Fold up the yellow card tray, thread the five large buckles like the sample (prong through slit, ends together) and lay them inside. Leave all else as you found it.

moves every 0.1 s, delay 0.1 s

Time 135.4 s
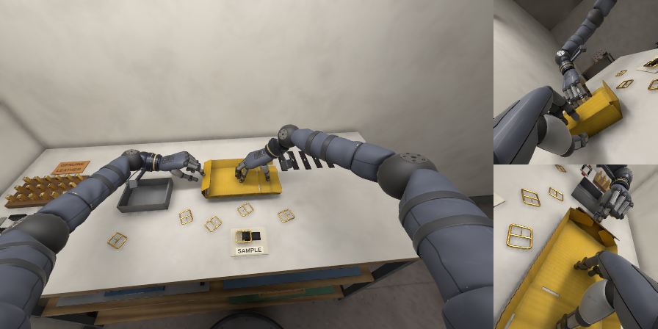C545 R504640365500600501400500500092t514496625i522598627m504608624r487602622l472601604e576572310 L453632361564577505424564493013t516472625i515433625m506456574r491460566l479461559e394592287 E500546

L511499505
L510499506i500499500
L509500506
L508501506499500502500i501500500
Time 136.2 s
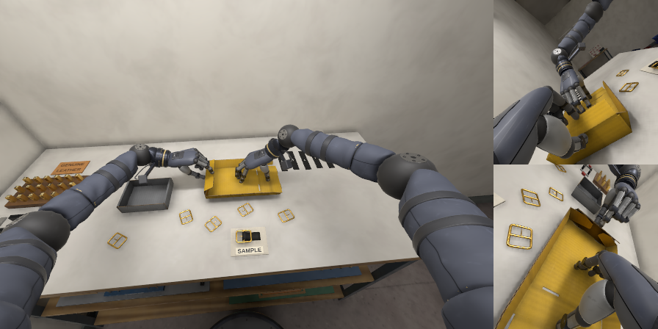C545 R504640365500600502400500500092t514496625i522598627m504608624r487602622l472601604e576572310 L461629361557582504419558493015t515474624i515432626m507456574r491460566l479461559e394591288 E500546

L503505505499500511500t500498500
L503506505498500510500i500503499
L502507506498500510500t500499500
L502507505499500511500t500496499i501506499
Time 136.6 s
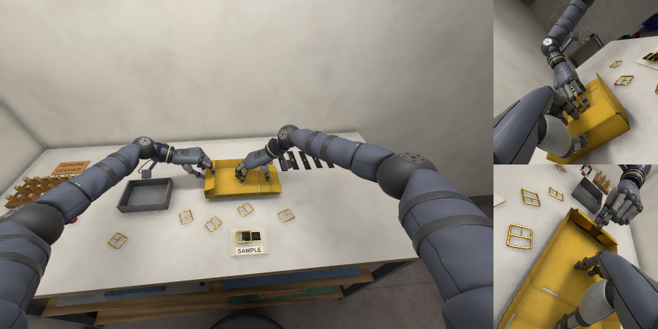C545 R504640365500600502400500500092t514496625i522598627m504608624r487602622l472601604e576572310 L461630361544590503411544493015t515473624i515431626m507456574r491460566l479461559e393587290 E500546

L502508505499500512500t501492498i502510498m500500497r500500498l500500498e499487507
L502509505498500513500t501490498i502513497r500500497l501500497e501485509
L502510505498500515500t501490498i502514497m500500497
L502512505498500514500i502515496m500500497r499500497l501499498
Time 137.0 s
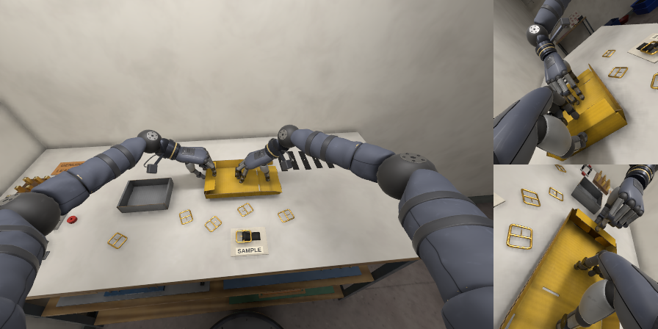C545 R504640365500600502400500500092t513496625i522598627m504608624r487602622l472601604e576572310 L461631362527596502404527492013t515471624i515431626m507456571r491460563l479461557e392582293 E500546

L501513505498500513500t500492498i501514496m500500497r499500497l500500498
L500514504498500512500t500494499i501513497m500500497l500500498
L500514505498500510500m500500497r500499497l500500498
L501510505498500506500i502511498m500500497l500499498
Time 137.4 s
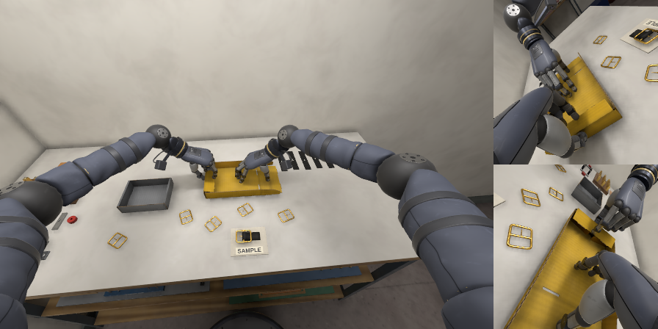C545 R504640365500600502400500500092t513496625i522598627m504608624r487602622l472601604e576572310 L461634362509600501401509492011t515471624i515434625m507456567r490460560l479460555e394577296 E500546

Lt501495499i501506499m500500497r500499497l500499498
Lt501497499i500502499m500499498r500499498l500499498
Lt501499500i500500499m500499500r500499500l500500499
Lt501497499i500501499m500500503r500500502l501500502
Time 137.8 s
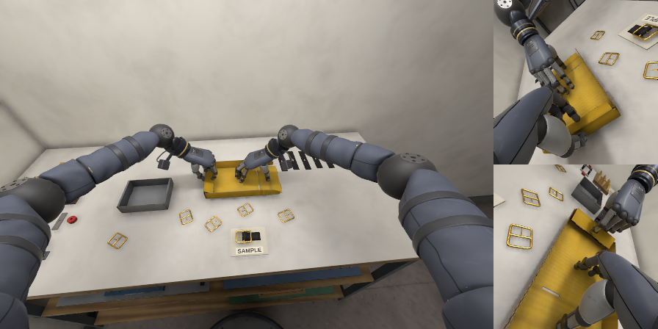C545 R504640365500600502400500500092t514496625i522598627m504608624r487602622l472601604e576572310 L461635362505600500400505492010t515470624i515437625m507456564r490458557l478459552e396576297 E500546

L500505505499500502500t501488496i501510497l501501502
L499505505499500505500t502477492i503520493m500500501
L498506504t503474490i504525490m500500498r500499499l500500499
L498506504499500502500i504519492r500499498l500499498
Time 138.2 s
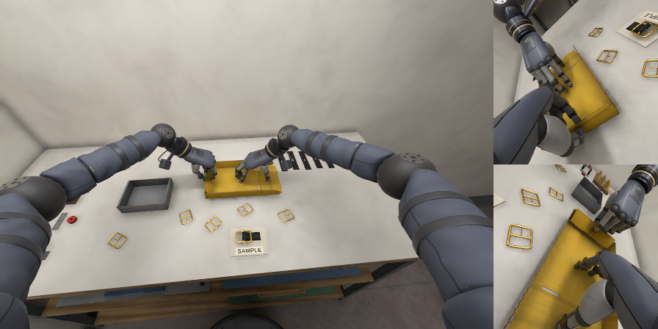C545 R504640365500600501400500500092t514496625i522598627m504608624r487602622l472601604e576572310 L461636361501600500400501492000t515464622i517442623m507456566r490459559l479460554e396576298 E500546

L498506504t503478491i501520491m500499498r500499497
L499507503i497520491m500499498
L499507503i498521490l500499499
L499508504t504477490
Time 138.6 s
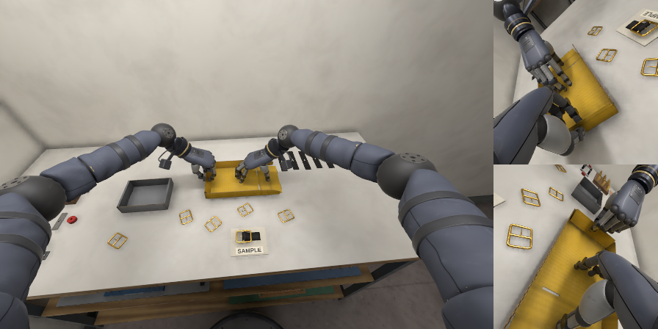C545 R504640365500600502400500500092t513496625i522599627m504608624r487602622l472601604e576572310 L460636361500600500400500492000t515462622i517444623m507455563r490457557l478459552e396575298 E500546

hold
hold
hold
Lt506478490i502512495m499501504r499501506
Lm499501505
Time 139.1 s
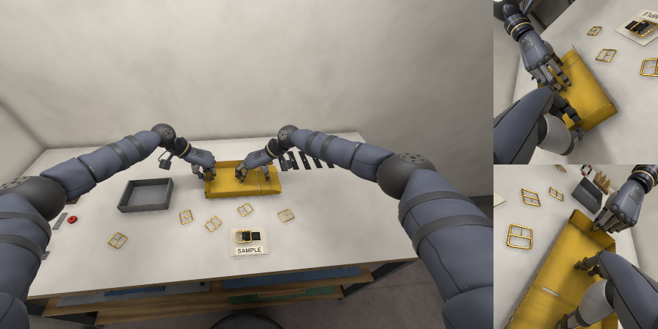C545 R504640365500600502400500500092t513496625i522598627m504608624r487602622l472601604e576572310 L460636361500600500400500492000t514462622i517443623m507455563r490457557l478458551e396576298 E500546

Lm499501505r499501506
Lt505479491m500502504r500501505
Li501514494r500501504
Lt505480491m500502503r500501504
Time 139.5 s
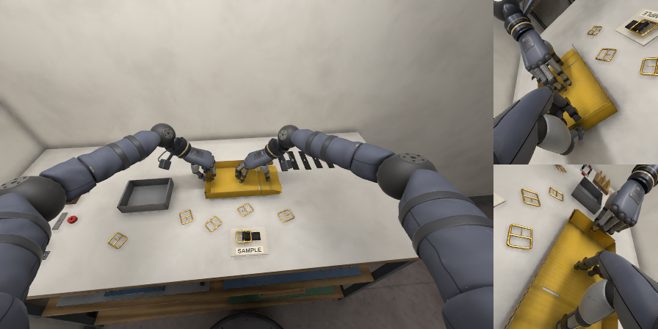C545 R504640365500600502400500500092t513496625i522598627m504608624r487602622l472601604e576572310 L460636362500600500400500492000t515460621i519442624m506457570r489459565l478458551e396576298 E500546

Lm500502503r500502503
hold
hold
L500510504
L500512504
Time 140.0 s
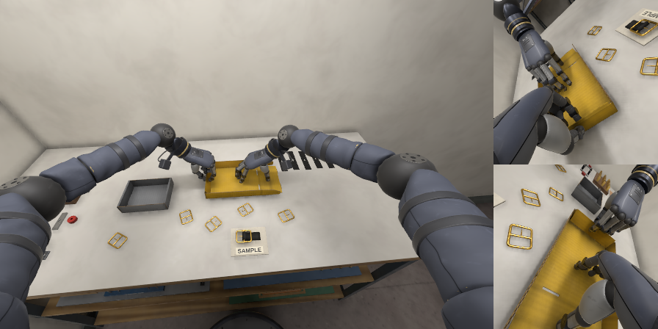C545 R504640365500600502400500500092t513496625i522598627m504608624r487602622l472601604e576572310 L460636362500600500400500492000t516460621i519442624m506460573r490461568l478458551e396575298 E500546

L500515504
L500518504
L501520504
L501522504
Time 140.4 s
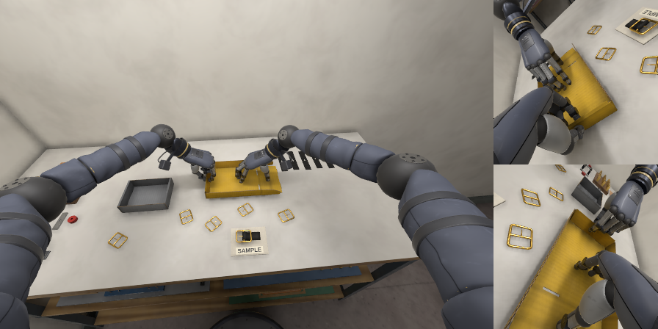C545 R505641365500600502400500500092t513496625i522599627m504608624r487602622l472601604e576572310 L459637362500600500400500491000t516459621i519442623m506460573r490461568l478458551e396576298 E500546

R505530501 L502522504499501500500
L502520504
L502521503m500502503r501502503
L502523503
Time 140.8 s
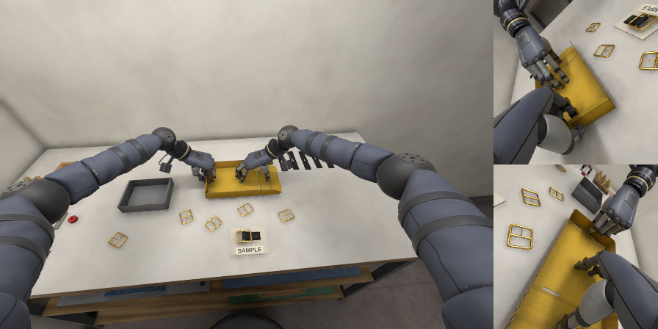C545 R505641365500600502400500500092t513496625i522598627m504608624r487602622l472601604e576572311 L459639363501600501400501492000t517459621i519444622m506460572r490461568l478458551e397578299 E500546

L502523503r500502503
L501524503i501511495m499501505r500502503
Li501511495m499500506r500502503
Lm499499507r500501504
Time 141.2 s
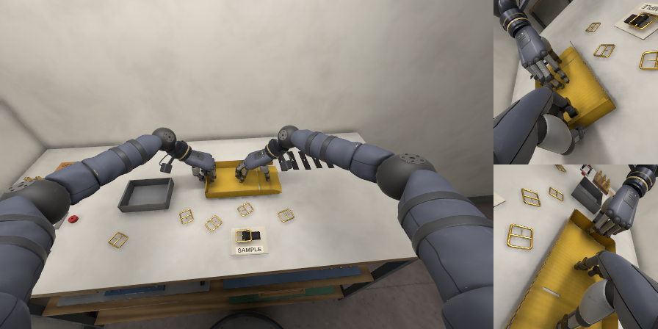C545 R505641366500600502400500500092t512496625i521598627m504608624r487602622l472601604e576572311 L460639363501600501400501492000t518460621i520445622m506462572r490464572l478458551e397578299 E500546

hold
hold
L501525503
L501526503
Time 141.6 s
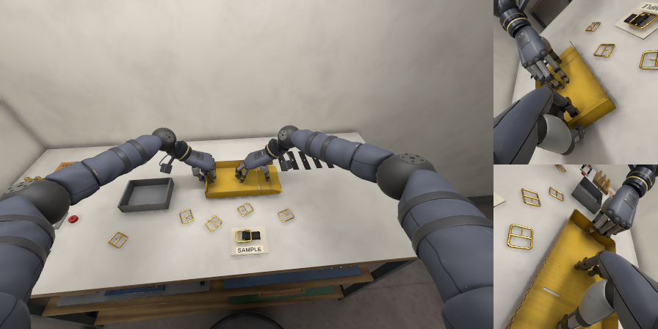C545 R505641366500600502400500500092t512496625i521598627m503608624r487602622l472601604e576572311 L460639363501600502400501492000t518460621i520445622m505462573r490465576l478458551e397578299 E500546

L501527503
L501528503
R505531502
hold
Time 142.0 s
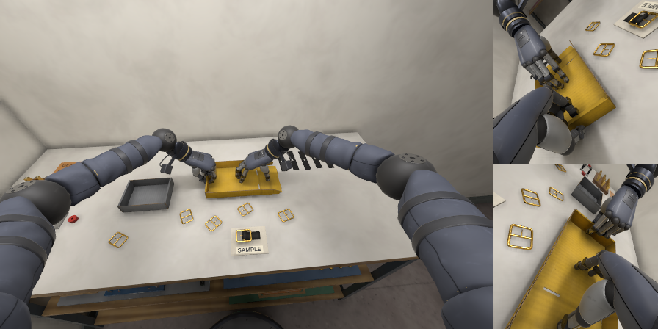C545 R505641366500600502400500500092t512496625i521599626m503609624r487602622l472601604e576572311 L460640363501600502400501492000t518460621i520445622m505462573r490465576l478458551e397578299 E500546

hold
R505525502t503513502 L501518504t501490496i500506498m501500502r500501501e503501502
R505519502t503505501i500499500m501494502r500501500l500501500 L501510505t500499500i500501500m500499501r500499500
R505515502t503497500i500503499m501495502r500502500l500501499 L501505505t500501500i500499500r500500499
